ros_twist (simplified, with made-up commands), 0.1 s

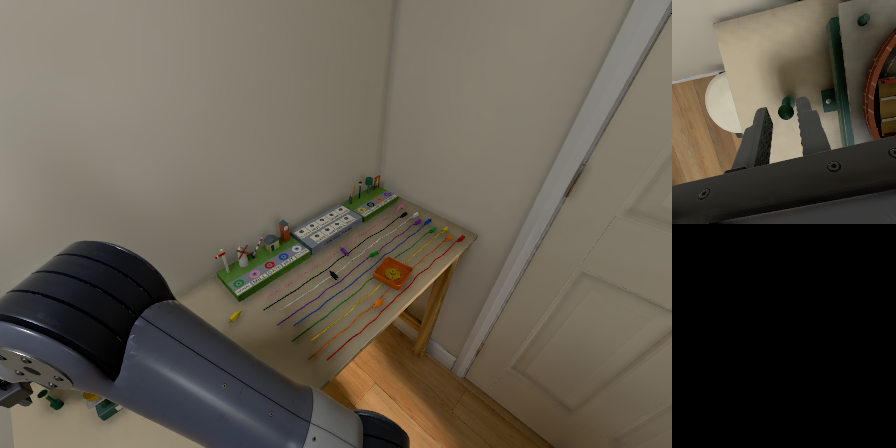R 547 347 850, 25 4 -97, 13 -99 -1, 26. Base. Camera 6 98 1428, 59 -52 -62, -66 -75 0

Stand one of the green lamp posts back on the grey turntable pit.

twist: {linear: {x: -0.003, y: 0.006, z: -0.143}, angular: {x: 0.00, y: 0.00, z: 0.00}}
gripper: {position: 0.026}
cmd_vel: {linear: {x: 0.000, y: 0.000}, angular: {z: 0.00}}
